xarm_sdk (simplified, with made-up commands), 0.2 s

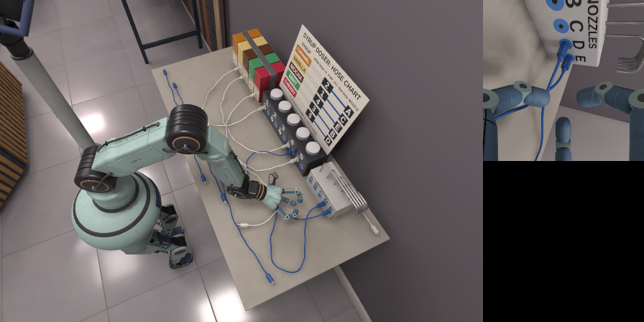R 590 -312 87, 76 -54 -37, -3 -59 81, 33, tips 0 -24 132, 21 12 133, -21 12 133. Base. Camera 246 -564 1086, 20 45 -87, 91 -40 -1
arm.set_servo_cartesian([589.9, -312.0, 87.3, 114.4, -27.4, 42.5])
arm.set_gripper_position(195)
arm.move_thumb(0.0, -24.5, 132.2)
arm.move_index(20.8, 12.0, 132.9)
arm.move_middle(-21.2, 11.9, 132.8)
base.move(0.0, 0.0, 0.0)

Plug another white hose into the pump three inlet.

arm.set_servo_cartesian([578.4, -309.8, 88.3, 115.5, -30.2, 32.4])
arm.set_gripper_position(193)
arm.move_thumb(0.0, -24.4, 132.2)
arm.move_index(20.2, 12.1, 132.2)
arm.move_middle(-20.9, 12.0, 132.5)
